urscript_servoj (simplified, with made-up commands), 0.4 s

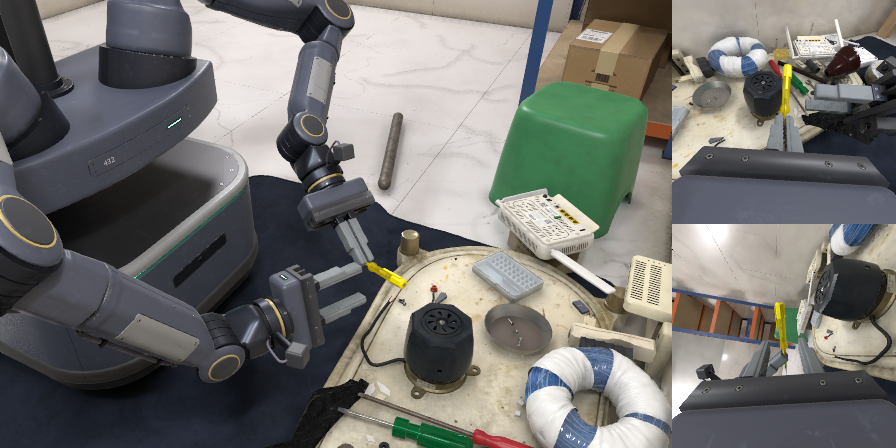R joints 34 101 19 77 82 53 70, 513 12 223, 50 87 0, 22 -13 -97, 40. L joints 57 99 45 109 -3 -38 76, 496 79 221, 71 -41 -58, -50 -87 0, 3. Torso joints 39. Camera 784 -571 790, -37 72 -58, 89 46 0
right: servoj([0.5891, 1.7601, 0.3385, 1.3411, 1.4226, 0.9335, 1.2187])
right: rq_move(161)
left: servoj([0.9959, 1.7205, 0.7768, 1.9056, -0.0595, -0.6663, 1.3319])
left: rq_move(249)
set_torso([0.039])

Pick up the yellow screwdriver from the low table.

right: servoj([0.5529, 1.7839, 0.3612, 1.3035, 1.4385, 0.9133, 1.2261])
left: rq_move(254)
